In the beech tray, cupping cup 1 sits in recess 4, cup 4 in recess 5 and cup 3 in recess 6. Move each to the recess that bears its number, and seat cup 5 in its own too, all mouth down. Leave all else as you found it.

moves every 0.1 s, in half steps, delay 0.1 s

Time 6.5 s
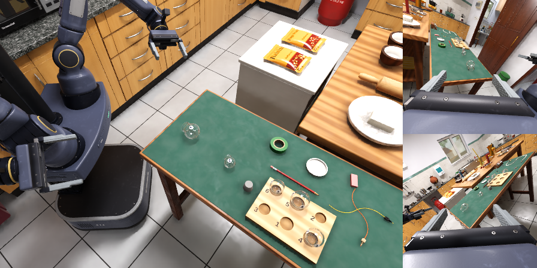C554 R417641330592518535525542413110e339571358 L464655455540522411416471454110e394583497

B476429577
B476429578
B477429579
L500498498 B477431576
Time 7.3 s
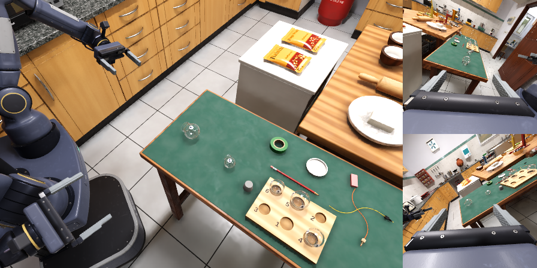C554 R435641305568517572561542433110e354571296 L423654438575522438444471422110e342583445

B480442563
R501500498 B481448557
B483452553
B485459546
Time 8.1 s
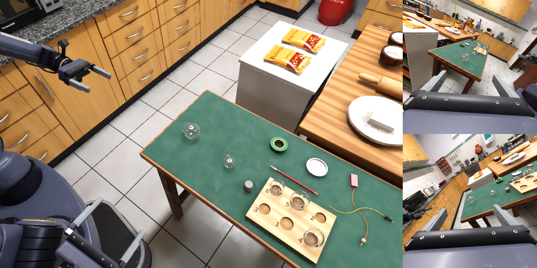C554 R452641295545517588577542452110e378571261 L404654419589522461468471410110e322583399

B495489513
hold
hold
hold
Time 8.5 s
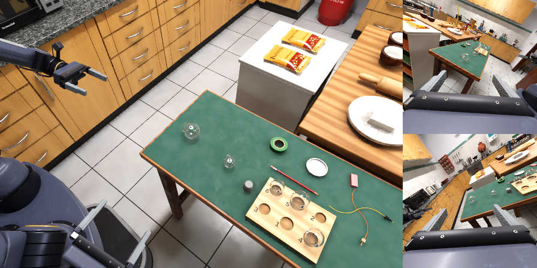C554 R455641294541517590579542456110e383571257 L401654416591522465472471408110e320583392

hold
hold
hold
hold
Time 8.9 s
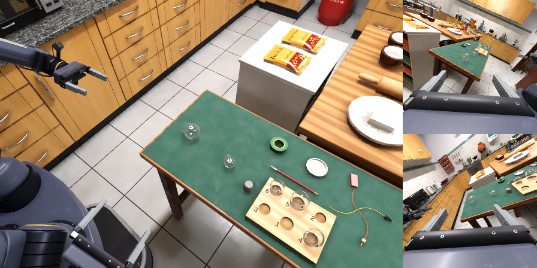C554 R455641294541518589579542455110e382571257 L401654416591522465472471408110e320583392

hold
hold
hold
hold
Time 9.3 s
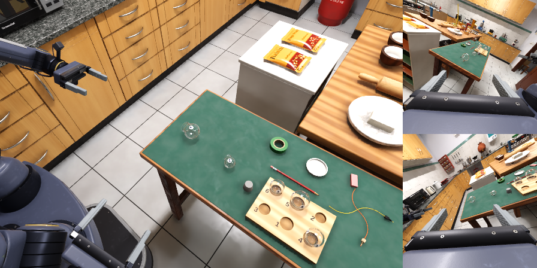C554 R455641294541517589579542455110e382571257 L401654416591522465472471408110e320583392

hold
hold
hold
hold
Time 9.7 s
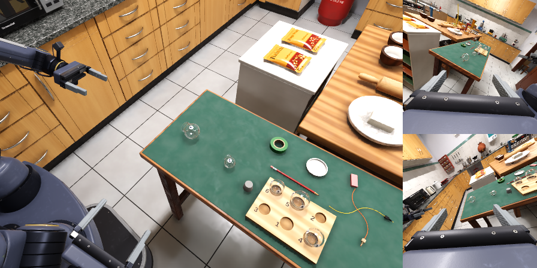C554 R455641294541518589579542455110e382571257 L401654416591522465472471408110e320583392

hold
hold
hold
hold
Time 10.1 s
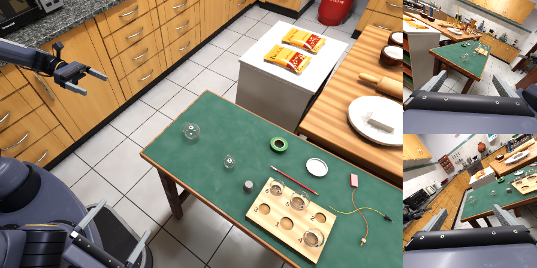C554 R455641294541518589579542455110e382571257 L401654416591522465472471408110e320583392

hold
hold
hold
hold
hold
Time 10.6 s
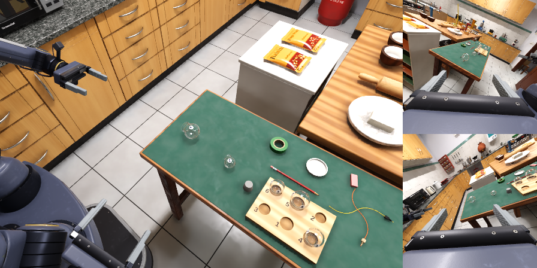C554 R455641294541518589579542455110e382571257 L401654416591522465472471408110e320583392

hold
hold
hold
hold
hold
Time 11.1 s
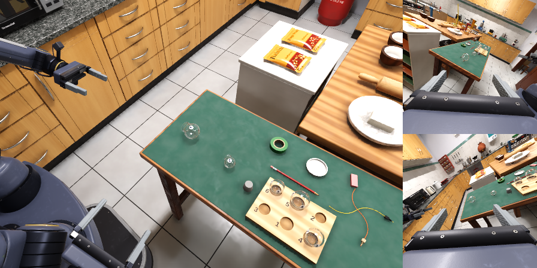C554 R455641294541518589579542455110e382571257 L401654416591522465472471408110e320583392

hold
hold
hold
hold
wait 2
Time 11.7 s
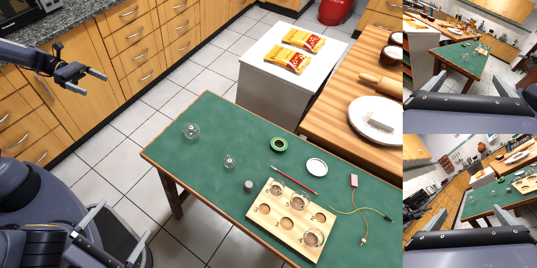C554 R455641294541518589579542455110e382571257 L401654416591522465472471408110e320583392

hold
hold
hold
hold
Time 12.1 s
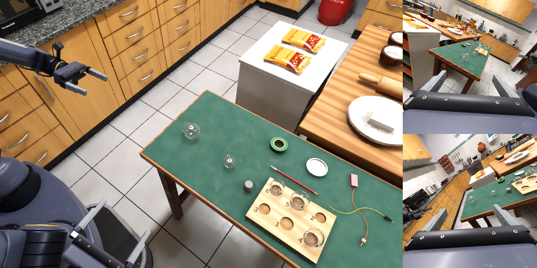C554 R455641294541518589579542455110e382571257 L401654416591522465472471408110e320583392

hold
hold
R520504499497502500460
R541510499494506500460
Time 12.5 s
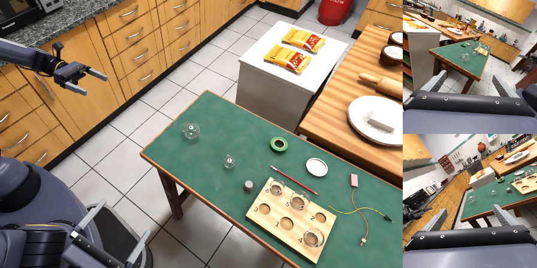C554 R455641294541518589579542455110e382571257 L401654416591522465472471408110e320583392

R568516499492512500460
R586520497490516499500
R599524497487518499460
R602526497486520501500
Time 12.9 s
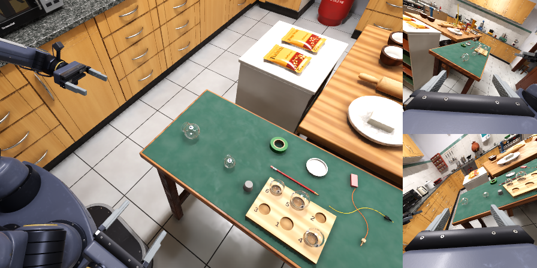C554 R468644294547523585576539448090e392570254 L401654416591522465472471408110e320583392

R603526498486522501500
R605524497484522499500
R603524496484522499500
R605526497484522499500
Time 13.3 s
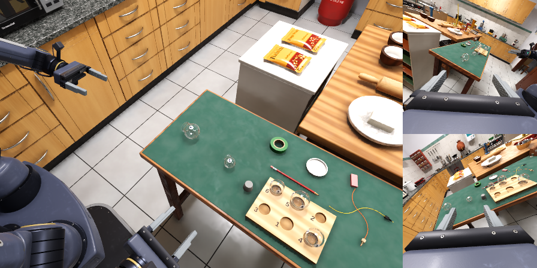C554 R489650294558531575567534434065e408569254 L401655416591522465472471408110e320583392

R602524497484522499500
R602524497484522499500
R603524496484522499500
R602524494484522499500
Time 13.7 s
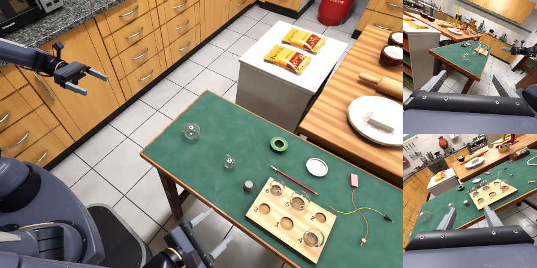C554 R511655294568539562556525421065e423571256 L401655416591522465472471408110e320583392

R602522494484522499500
R600522496486522501500
R600522496486522501500
R600522496484520499500
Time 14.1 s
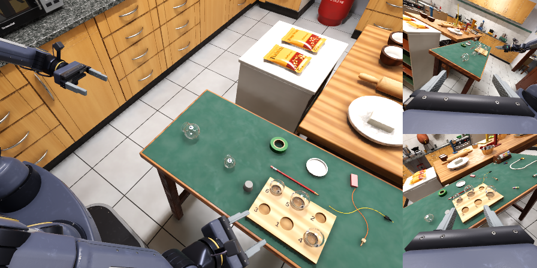C554 R533661293576546546544517412065e437574261 L401655416591522465472471408110e320583392

R602522494484520499500
R600522496486520498500
R595520496487520499500
R586518497489516498500
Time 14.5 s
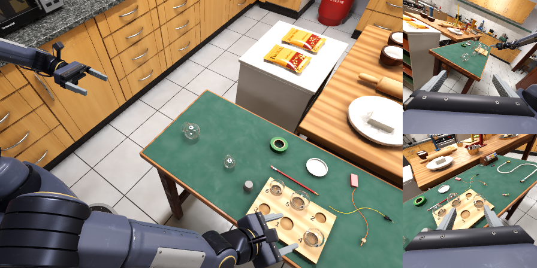C554 R554666293581550530531507405065e451581270 L401655416591522465472471408110e320583392

R569512495490512499500
R548508494493510499500
R525500496
hold
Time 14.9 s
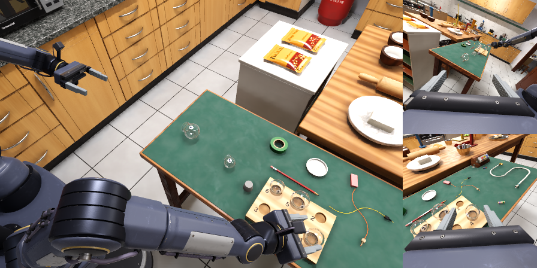C554 R569670292583552519522500402065e460588278 L401655416591522465472471408110e320583392

R500496497
hold
hold
hold
hold
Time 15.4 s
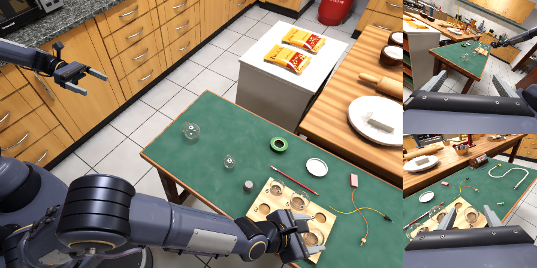C554 R570670292584552518521500402065e461588279 L401654416591522465472471408110e320583392

R497496497
hold
hold
hold
R508516500
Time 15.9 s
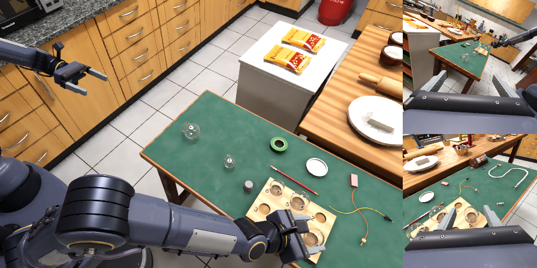C554 R570669292584552518521500402065e461588278 L401654416591522465472471408110e320583392

R518536500
R523546502
R521544500
R521544503
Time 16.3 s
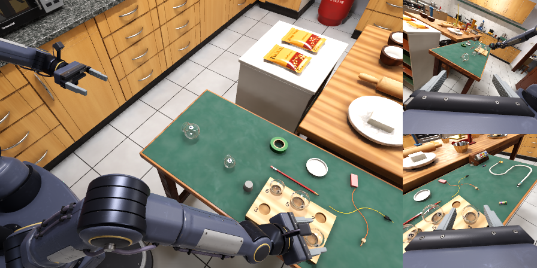C554 R574677292584552518521500402065e466593281 L401655416591522465472471408110e320583392

R519542503500500500490
R513530504
R507516501
R503506500
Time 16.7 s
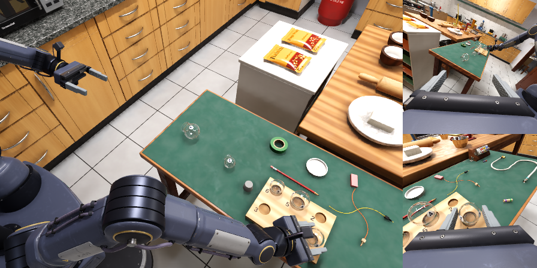C554 R577685293584552518521500402055e471600284 L401655416591522465472471408110e320583392

hold
hold
R497498500500500500487
hold
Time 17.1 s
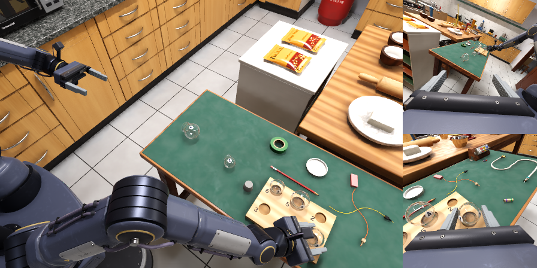C554 R578685293584552518521500402049e472601284 L401654416591522465472471408110e320583392

hold
hold
hold
R499498499500500500504
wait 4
R499482499
R496466502
R486452509
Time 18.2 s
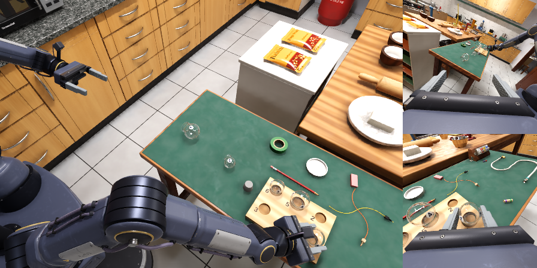C554 R578684293584552518521500402049e471600284 L401655416591522465472471408110e320583392

R474452520
R462466528
R451486537
R448506537
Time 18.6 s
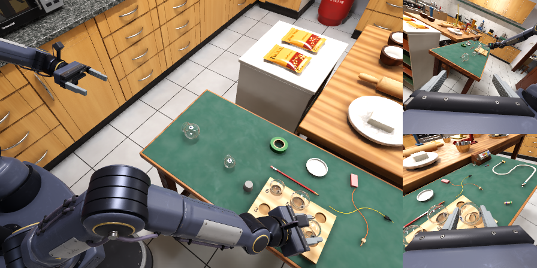C554 R572676298584552518521500402049e466593285 L401654416591522465472471408110e320583392

R452518532e479496562
R465524525e489506557
R478522515e495512544
R490512505e501510523
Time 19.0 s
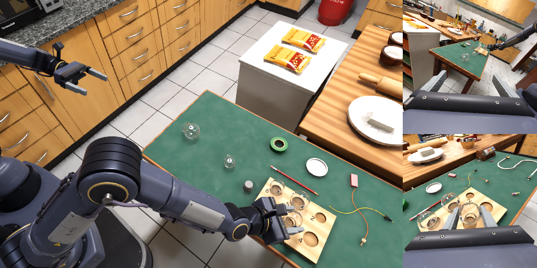C554 R563680304584552518521500402049e461592296 L401654416591522465472471408110e320583392

Re500504508
hold
hold
R499506501
R499512501
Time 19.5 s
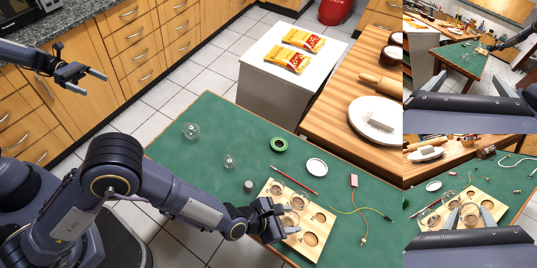C554 R563681305584552518521500402049e461593299 L401654416591522465472471408110e320583392

R500516500
R499514499
R499512499
R499508499
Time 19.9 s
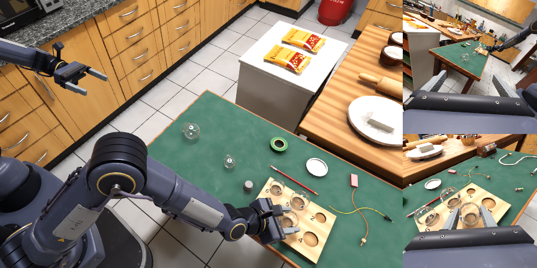C554 R563684305584552518521500402049e462595301 L401655416591522465472471408110e320583392

hold
hold
hold
R499500499500500500515
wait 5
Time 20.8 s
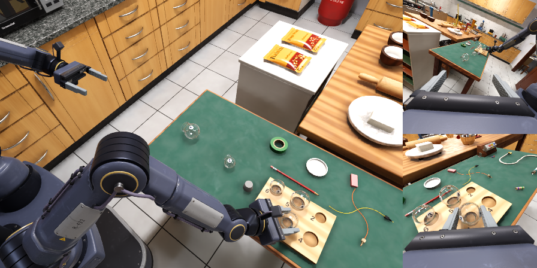C554 R563685305584552518521500402049e463596302 L401655416591522465472471408110e320583392

hold
hold
hold
hold
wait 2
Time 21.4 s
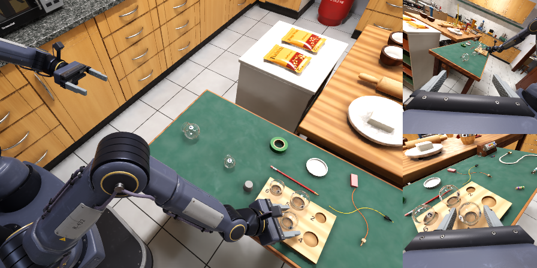C554 R563686305584552518521500402064e463596302 L401655416591522465472471408110e320583392

R490480496
R483462495
R477444498501500501500e464458484
R479438505500500506505e460454475
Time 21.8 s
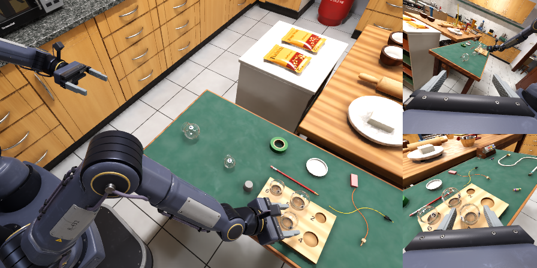C554 R560681304584552518521500402064e461593301 L401654416591522465472471408110e320583392

R496446523498500514500e473462455
R514462539495500520500
R526474542494500522500
R531480541495500520500
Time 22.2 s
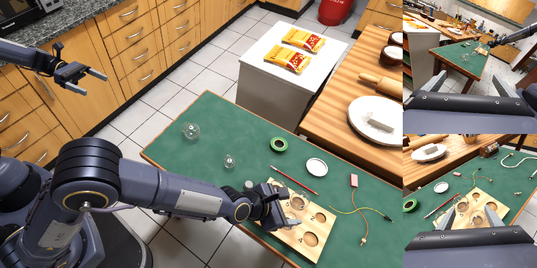C554 R561671310578561517521500402069e455585292 L401655416591522465472471409110e320583392

R529484537497500519500
R522492536498498514500
R514496526500498508500
hold
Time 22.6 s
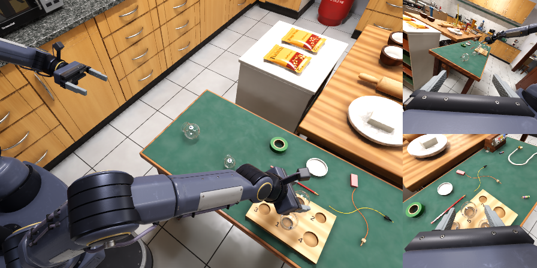C554 R567669318570570516522500402069e462590281 L401654416591522465472471408110e320583392

R499498501
R497498500500500500500
hold
hold
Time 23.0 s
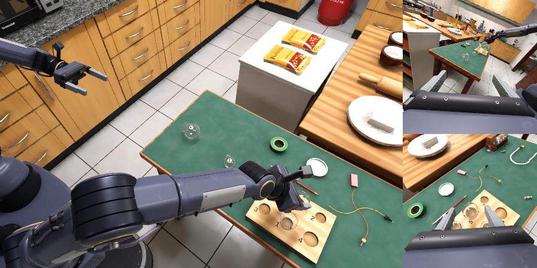C554 R567669319569571516521501402069e463591281 L401654416591522465472471408110e320583392

R503510503
R510528504
R516544503
R516548501499500499500
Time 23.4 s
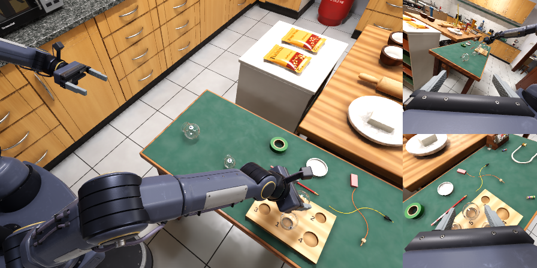C554 R569673319569571516522501402069e465592282 L401655416591522465472471408110e320583392

R514544502
R514544502499500499491
R511536502
R507524501
